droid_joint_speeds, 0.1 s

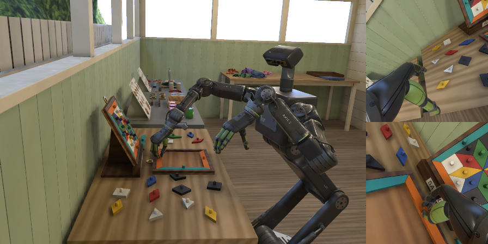R joints 100 28 -121 79 75 -37 42, 625 -130 42, 2 -6 -100, 93 37 -1, 6, tips 15 35 124, 23 55 125, 6 56 125, -11 43 56, -22 41 51. L joints 56 64 -16 111 69 -103 26, 453 379 259, 0 0 -100, -100 0 0, 96, tips 15 12 123, 21 -106 124, 4 -106 125, -13 -107 122, -28 -104 102. Torso joints 356. Base. Camera 915 1416 666, -25 -93 -27, -97 25 3

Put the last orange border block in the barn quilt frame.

[-0.06, 0.05, 0.01, 0.02, -0.09, 0.11, 0.07, 1.00, 0.000, 0.000, 0.000, 0.000, 0.000, 0.000, 0.000, 0.000, 0.000, 0.000, 0.000, 0.000, 0.000, 0.000, 0.000, 0.00, 0.00, 0.00, 0.00, 0.00, 0.00, 0.00, 0.00, 0.000, 0.000, 0.000, 0.000, 0.000, 0.000, 0.000, 0.000, 0.000, 0.000, 0.000, 0.000, 0.000, 0.000, 0.000, 0.000, 0.000, 0.000, 0.00]
